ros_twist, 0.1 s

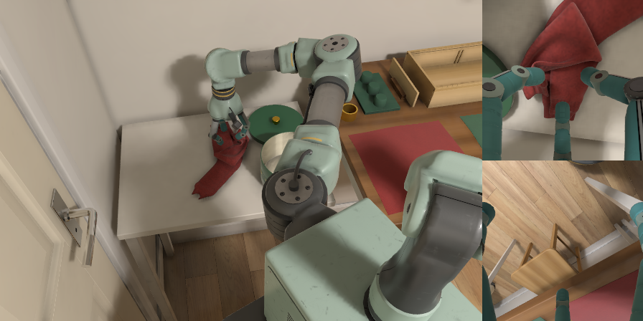R 379 59 154, 0 0 -100, 0 100 0, 142, tips 0 -82 147, 71 41 147, -71 41 147. L 144 670 62, 0 0 -100, -93 -37 0, 44, tips 0 30 146, 26 -15 146, -26 -15 147. Base. Camera -197 -73 884, 30 58 -75, 87 -50 -4

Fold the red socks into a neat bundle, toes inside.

right_twist: {linear: {x: 0.000, y: 0.000, z: 0.000}, angular: {x: 0.00, y: 0.00, z: 0.00}}
right_gripper: {position: 0.142}
right_thumb: {thumb_x: 0.000, thumb_y: 0.000, thumb_z: 0.000}
right_index: {index_x: 0.000, index_y: 0.000, index_z: 0.000}
right_middle: {middle_x: 0.000, middle_y: 0.000, middle_z: 0.000}
left_twist: {linear: {x: -0.032, y: -0.043, z: 0.090}, angular: {x: 0.01, y: 0.01, z: 0.55}}
left_gripper: {position: 0.044}
left_thumb: {thumb_x: 0.000, thumb_y: 0.000, thumb_z: 0.000}
left_index: {index_x: 0.000, index_y: 0.000, index_z: 0.000}
left_middle: {middle_x: 0.000, middle_y: 0.000, middle_z: 0.000}
cmd_vel: {linear: {x: 0.000, y: 0.000}, angular: {z: 0.00}}
